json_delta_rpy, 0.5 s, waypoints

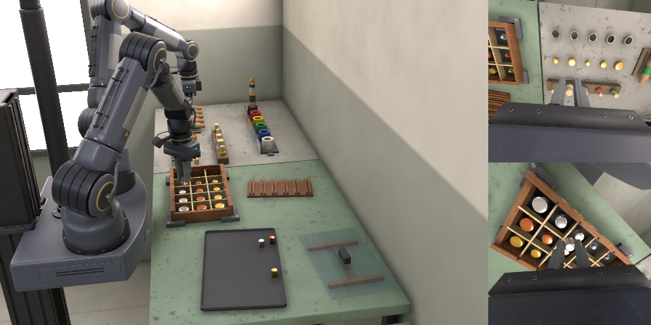R 283 184 94, 0 0 -100, -71 71 0, 18. L 323 518 185, 0 0 -100, 0 100 0, 14. Base. Camera 291 -1314 840, 11 90 -43, 99 -13 -3

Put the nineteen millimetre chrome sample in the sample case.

{"right": {"position": {"x": -9.6, "y": 75.7, "z": -15.8}, "rotation": {"roll": 0.3, "pitch": -0.1, "yaw": 0.0}, "grip": 0.00}, "left": {"position": {"x": 0.0, "y": 0.0, "z": -0.1}}, "base": {"forward": -0.1, "left": 0.1, "turn_left": 0.0}}
